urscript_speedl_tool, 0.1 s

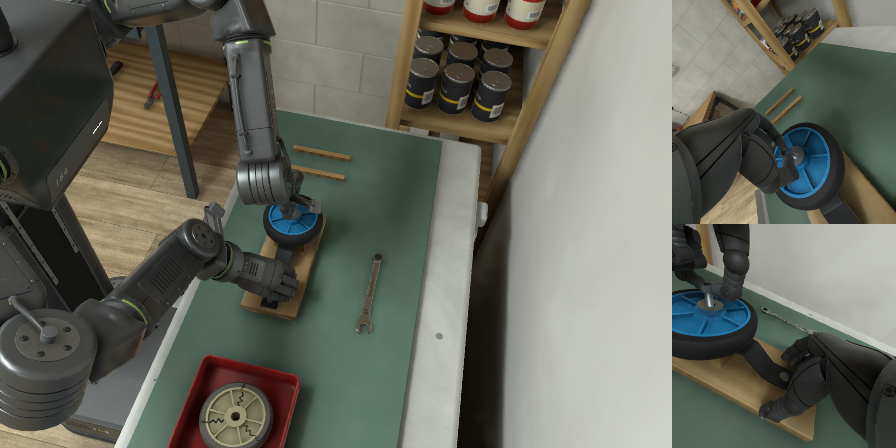R -73 839 522, 9 93 36, 97 0 -22, 65, tips 13 1 105, 18 78 105, 4 78 105, -10 79 102, -23 80 90. L -40 775 628, 0 100 0, -22 0 -98, 3, tips 16 -27 90, 15 -48 91, 5 -38 52, -8 -35 47, -19 -35 42. Base. Camera 886, 4 79 61, 100 -5 0

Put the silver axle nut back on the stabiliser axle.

speedl(in_tool([0.000, 0.000, 0.000, 0.00, 0.00, 0.00]), a=5) # right
rq_move(50) # right
set_thumb([0.000, 0.000, 0.000]) # right
set_index([0.000, 0.000, 0.000]) # right
set_middle([0.000, 0.000, 0.000]) # right
set_ring([-0.011, -0.006, 0.012]) # right
set_little([0.000, 0.000, 0.000]) # right
speedl(in_tool([0.000, 0.000, 0.000, 0.00, 0.00, 0.11]), a=5) # left
rq_move(255) # left
set_thumb([0.000, 0.000, 0.000]) # left
set_index([0.000, 0.000, 0.000]) # left
set_middle([0.000, 0.000, 0.000]) # left
set_ring([0.000, 0.000, 0.000]) # left
set_little([0.000, 0.000, 0.000]) # left
set_base([0.000, 0.000, 0.00])
